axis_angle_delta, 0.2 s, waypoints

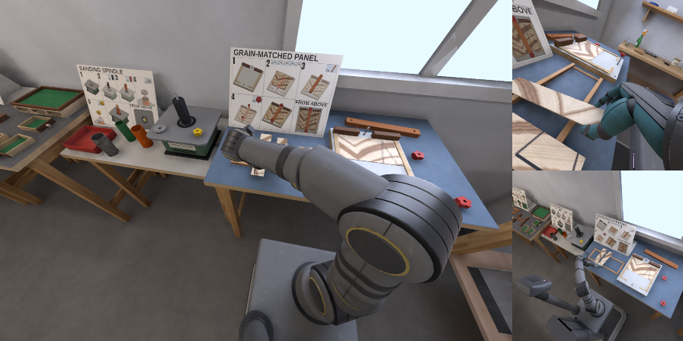R 372 163 916, 40 0 -92, 0 -100 0, 25, tips 13 13 104, 13 65 105, 5 37 58. Base. Camera 12 173 1371, 59 11 -80, 18 -98 0

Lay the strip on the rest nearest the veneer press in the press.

position: 2.2 0.0 5.6; rotation: 0.06 -1.00 0.00 2.5; gripper: 1.0; thumb: 0.0 0.4 -0.1; index: 0.0 -0.4 -0.1; middle: 0.0 0.0 0.0
